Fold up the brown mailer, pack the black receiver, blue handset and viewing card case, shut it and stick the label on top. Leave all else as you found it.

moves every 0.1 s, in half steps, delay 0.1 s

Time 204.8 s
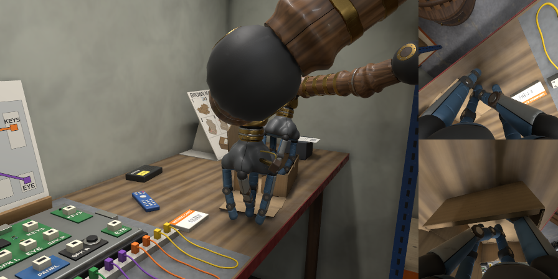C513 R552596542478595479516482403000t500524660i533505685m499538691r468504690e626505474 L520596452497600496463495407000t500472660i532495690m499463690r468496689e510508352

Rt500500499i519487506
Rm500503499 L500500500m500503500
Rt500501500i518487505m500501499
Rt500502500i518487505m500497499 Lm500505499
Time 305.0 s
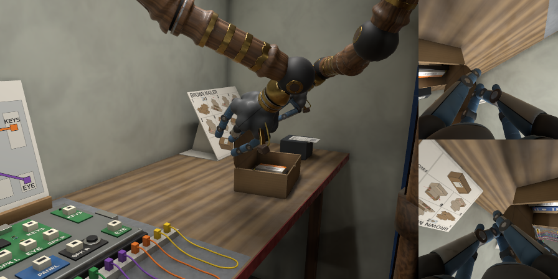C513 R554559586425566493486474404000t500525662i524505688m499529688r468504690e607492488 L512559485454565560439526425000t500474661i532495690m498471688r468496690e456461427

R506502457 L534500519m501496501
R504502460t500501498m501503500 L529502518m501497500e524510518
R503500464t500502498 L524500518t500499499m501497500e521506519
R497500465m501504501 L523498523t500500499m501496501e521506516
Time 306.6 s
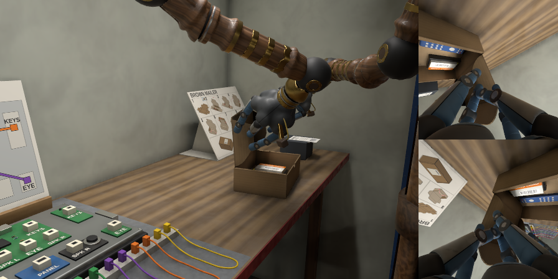C513 R552559564425566492487474404000t500526661i524505688m499534690r468504690e613502466 L525559502454565561439526426000t500474661i532495690m500467690r468496690e468466435

hold
hold
R511498534496500495500 L481498462499498494500m499504498
R521496567491502488500t500501499 L463496433498496486500t500499499e440484456
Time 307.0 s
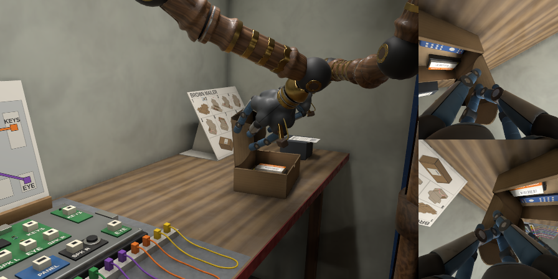C513 R552560565425566491487473405000t500526662i524505688m499534690r468504690e613502466 L525559501455565561439527426000t500475661i532495690m500467690r468496690e468466435

R506490563483504476500 L458494450495494471500e419466445
R488488541474508462500m500498499 L460492476492492455500m500499500e409456434
R478486526470510457500m500499499 L465490493491492450500m500496500e411450428
R476486517469510455500 L469490501492492448500m500495500e421450426
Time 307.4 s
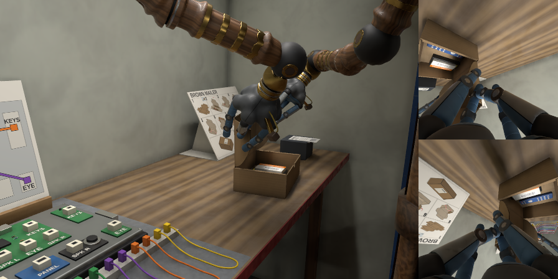C513 R553559577439577482477462411000t500526662i525505688m499534690r468504690e605494484 L517558492470578556451537421000t500474660i532495690m499467689r468496690e452460423

R476486514469508455500 L471490505491492447500t500499499m500498500e430450428
R475488513470508457500t500501499 L475490506491492447500m500501500e439450435
R479488511475506463500 L478490508493494454500t500498499m500500501e452454450
R482490506481506470500t500501499 L483490509495494464500m500502500e467462467
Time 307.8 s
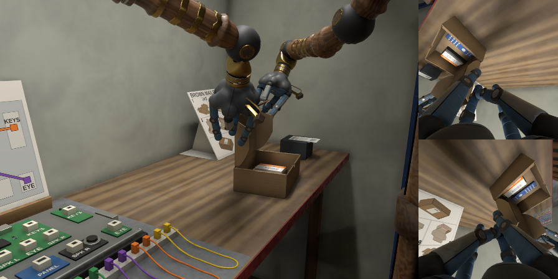C513 R548557580464587466458452423000t500526661i524505688m499535690r468504690e595480501 L511557493498587549473547416000t500473659i532495690m499465689r468496690e437450408

R484492501482506474500 L485492509496496466500t500498499m500503500
R484492488486504479500t500501499 L494494521496496472500m500501500
R479492471489502484500 L503496535496498479500t500499500m500501500
R479496461495502491500 L512496537497498488500
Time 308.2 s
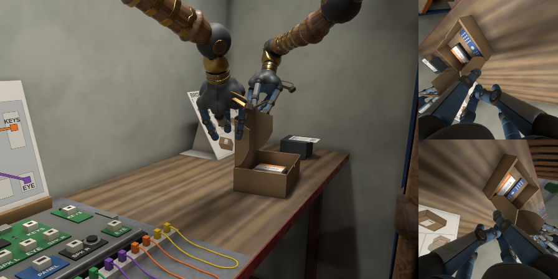C513 R544556579478587455446451431000t500526661i524505688m499535690r468504690e591465514 L510556497516587547487549414000t500472659i532495690m499464690r468496690e432443403

R485496463t500502499m500498500 L514496534
R490498464500500500500 L515498529501500498500
R490498467 L516498528
R492498474t500501499 L511498519i501498500
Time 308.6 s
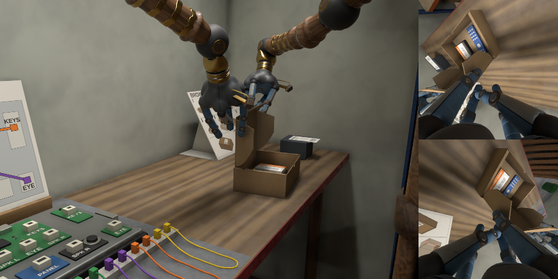C513 R540556572480587455444452432000t500527661i524503688m499536690r468504690e588470507 L512556505519587546489548413000t500472660i531497690m499464690r468496690e434442409

Ri510504501 Lt500499499i501496500m500502500
Ri512506502 L502500501
Rt500504497i513507501 Li501495500
Rt500504496i514507501
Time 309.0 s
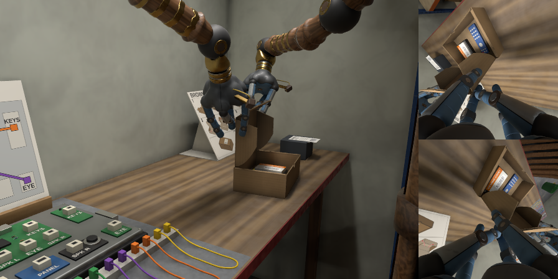C513 R540556570480587455444452432000t500527661i524501688m499536690r468504690e587473504 L514556507520587546489549413000t500472660i531497690m499463690r468496690e435442412

Rt500502498i513508500 Li501495500
Rt500502498i509508500 L501498498i502495500
Rt500501499i508508501 Li502494500
Rt500501499
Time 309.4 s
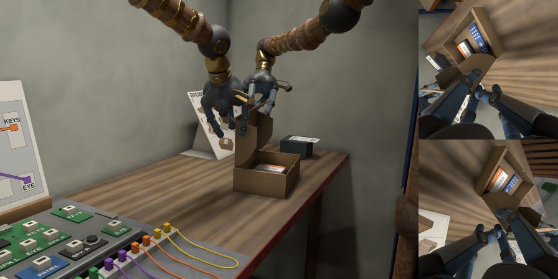C513 R540556570480587455444452432000t500528661i532504688m499536690r468504690e587473505 L513556507519587546489549413000t500472660i531497689m499463690r468496690e435442412

Ri507507501 Li502494500
Rt500501499i504506501 Li502494500
Li502493500
hold
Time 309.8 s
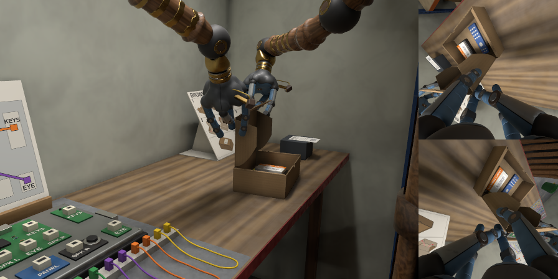C513 R540556570480587455444452432000t500527661i535506688m499536690r468504690e587473504 L513556507519587546489548413000t500472660i532496689m499463690r468496690e435442412

Rt500501499i502505501
Li502494500
Ri502505501
Ri501504501
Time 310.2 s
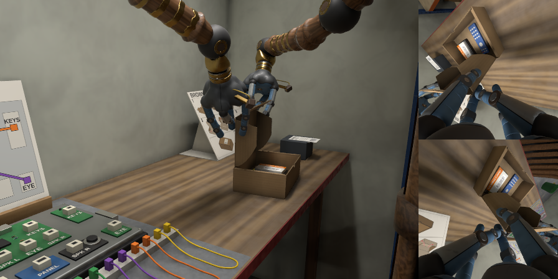C513 R540556570480587454444452432000t500527661i534506689m499536690r468504690e587473505 L513556507519587546489548413000t500472660i532495689m499463690r468496690e435442412

R512500491 L511498496502500501500
R531502486502500504500i501504501 L530500491502500504500e511518506
R544508479505502514500i500503500 L544508483506500512500e522538504
R550514475508502522500i501502500 L550514478510500520500e534560501
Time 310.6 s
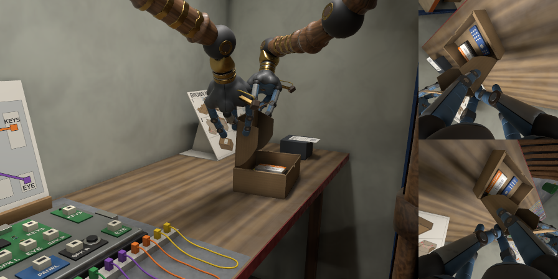C513 R544556568478587456445452432000t500527661i535508690m499536690r468504690e589476502 L517556505517587547487549414000t500472660i532492689m499463690r468496690e436444412

R551518477511500529500i500501500 L553518478512500527500i502498500
R550520478511500531500i502501500 L553520478514500531500i502499501m501504499
R547524478511500531500i502501500e536538454 L549524480514500531500m501505499
R543534480512500530500i500501500m501496499 L545532482514498531500i501500500
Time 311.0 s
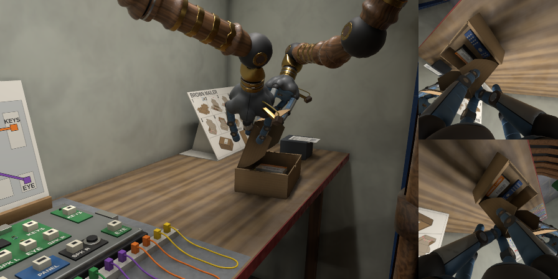C513 R554560564460584463456447427000t500527661i534507690m498536690r468504690e598489488 L527560501501584554476553419000t500472660i534492690m498463690r468496690e444458412

R535536484512500527500i500501500m501494499 L538534484513498528500i502500500m501506499
R527530488510500523500i499500500 L528530487512500524500i501500500
R520526490508502522500i500499500m501493499 L520526490510500520500i499500500m501507499
R519526489508502519500m502492498 L519526489508498519500t500496497i498500500m502509498
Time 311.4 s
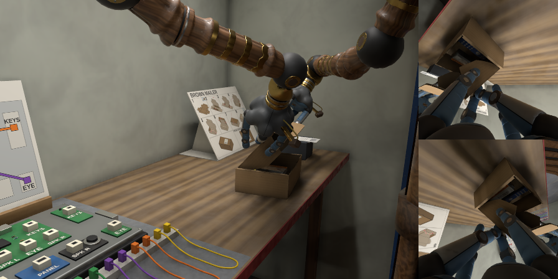C513 R560567561445578470466446423000t500527661i534506690m498536691r468504690e605496480 L533567499485577562466554423000t500472660i535494690m498464690r468496690e456470415

R515520491507500513500t500501499 L515520491506498515500i497500499m502510498
Rt500501499i500501500m502492498 L508508496504500508500t500499499i498499499
Ri499502500m502492498 L501500498i498498499m501511497
Rt500500499m502491498
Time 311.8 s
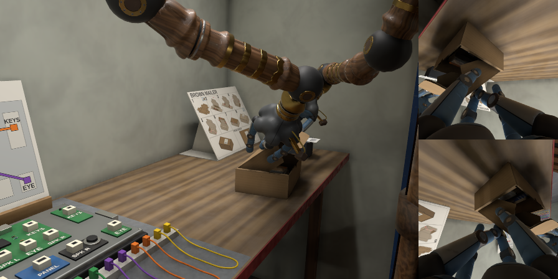C513 R562570560439574473471446421000t500527661i534504690m499535690r468504690e609498477 L536570498478573564461554425000t500472660i533496690m499464691r468496690e463475416

R500498497500500500500i501502500 Li498497500m502511497
Rt500501499m502490497 Lt500500499m502510497
R502494501500502500500t500502498i502503500 Li497497499m502510497
R506472518501508493500i500503499m502491497 Lt500501500i498497499m502510497
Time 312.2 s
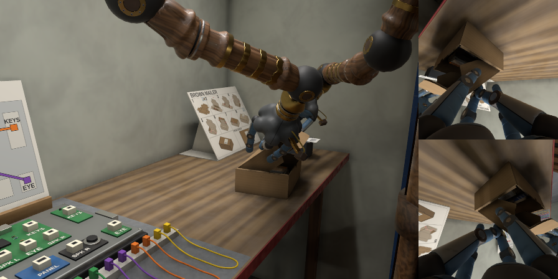C513 R562570560438574473471446421000t500526661i534504690m499533690r468504690e609498477 L535570498478573564461554425000t500473660i533496690m499466690r468496690e463475417

R510448526502514484500i498503499m502491498 Lt500501500i498497499m502511497
R501442498501520476500i497502499m500499500
R492450461502528468500i499499500m500501500 Li498496499m503511496
R485454438503532464500t500501499m500501500 Lt500499499m503511496
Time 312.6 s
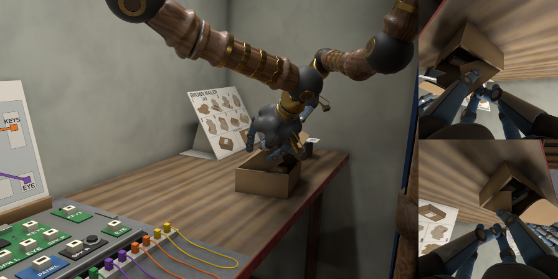C513 R564560562447583481453453426000t500526661i532507689m499533689r468504690e608499473 L536570498478573564461554425000t500474661i532495689m498468689r468496690e463475417

R481458427502534461500t500501499m500500499 Li499496500m503512496
R475470415501536460500t500501499i503505501 Lt500499499i499496500m504509497
R467482406501536460500i507507502 Lt500500499m504508498
R465494399501536460500t500501499i509511503m500497499 Li501494500m505507498
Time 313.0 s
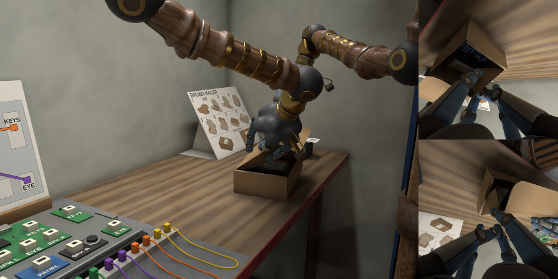C513 R561552547472596496423475442000t500526661i520489686m499534689r468504690e615505456 L535570497478573564461554425000t500474661i530498689m497472687r468496690e463475416

R461502391498534460500i517522506m500498500
R468510401496528469500t500502499i528531511 Li500486500m508507498
R480518421495520481500i540538518m500498500 Lt500499499i499479500m510506498
R503528454496512489500i526520509m500496499 Li498485499m509505498
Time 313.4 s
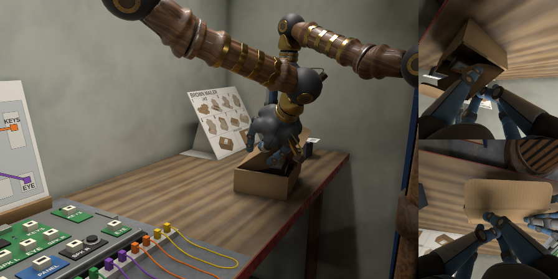C513 R555552529497600502408498460000t500527661i519500686m499534689r468504690e618507447 L535569497480572567459555428000t500476661i533496690m496472687r468496690e462474416

R520530478t500501500i509504502m500495499 Li498491498m506500499
R517526488497502500500t500499500i508501502 Li497493498m503495500
Rt500502498i510501502m500499500 Lm501493501
R504504495i509500502 Lt500499499i494496498m499494501
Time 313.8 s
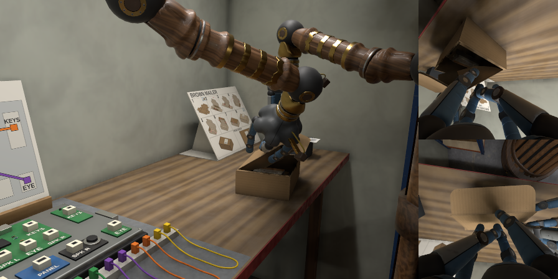C513 R558557525500600500407500464000t500527661i529508689m499533689r468504690e622507445 L536570498478573564461554425000t500475661i536491690m500469687r468496690e464475417

Rt500499500i509499502 Lt500499500m499499500
R501504496t500500499m500499500 Lt500498499i494497498m500500501
Rt500504496i506498501 Lt500498499i494498499m500502500
Rt500504497i503499500 Lt500498499i494498499m500502501
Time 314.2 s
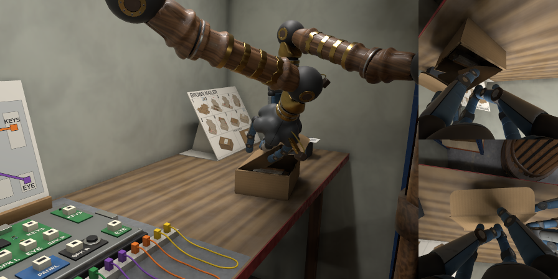C513 R558557524500600500407500464000t500526661i536507691m499535690r468504690e622507445 L535570498478573564461554425000t500474660i534492689m499466688r468496690e464475417

Ri501499500 Lt500496498i494498499m500504500
Rt500502499i499499499 Lt500499500i495498499m500501500
Rt500499501m500498500 Li496498499
Rt500501499i499499500 Li497498499
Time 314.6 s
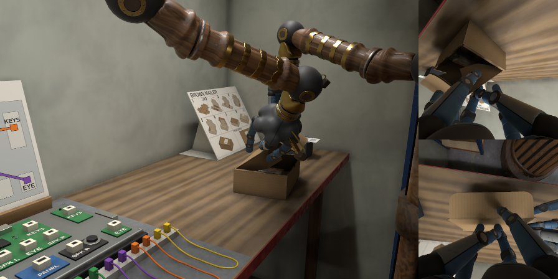C513 R558557524500600500407500464000t500528660i536505690m499536690r468504690e622507445 L535570498478573564461554425000t500472660i530493689m499466689r468496690e463475417

Rm500498500 Li498499499
Rt500501499m500497499 Lm501502500
Ri498500500 Lt500499499i499498499m501503500
Ri496500499 Li500498500m501504500
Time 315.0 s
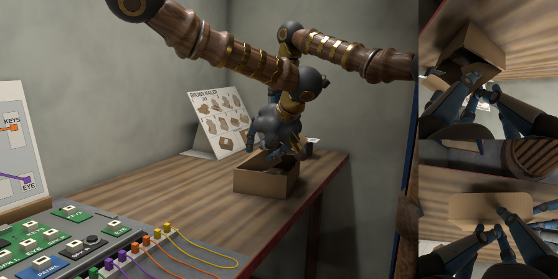C513 R558557524500600500407500464000t500528661i536505690m499536690r468504690e622507445 L535570498478573564461554425000t500472660i530495689m499465689r468496690e463475417

Ri495500499m500498500
L491496475i500498500m501505500e486490495
Ri496501499m500498500 L477490439500498497500i500498500e464482475
Ri495501499m500497499 L466486443501492486500i500499500m501506499
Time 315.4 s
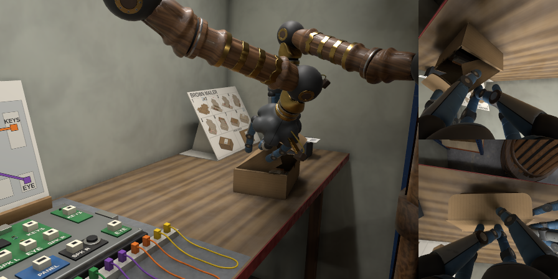C513 R558558524500600500407500464000t500527661i534505690m499537690r468504690e622507445 L534569494478573564462554425000t500473660i530493689m499464691r468496690e462474416

Rm500496499 L459482478502482468500t500499499i502501500m500503499
Rm500497499 L462482513500478457500i501502500m500501499
Ri496501499m500498500 L467484535500476454500m500502499
L474488546500476454500m500503499
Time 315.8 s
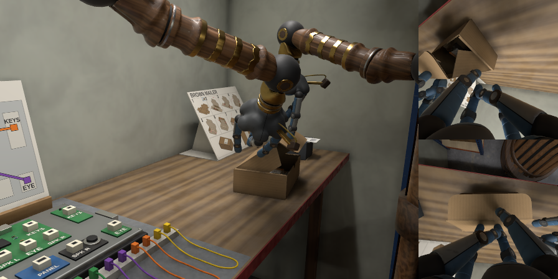C513 R558557524500600500407500464000t500527661i533505690m499535690r468504690e622507445 L526566491488577563487561422000t500473660i531494689m499464690r468496690e451470404

Ri496501498 L478492551500478454500m500501500e480492467
Rm500496499 L483496558502478456500m500501500e490498477
Ri496501499 L488502561503476454500e502508481
Ri495501499 L494508566503476454500t500499499
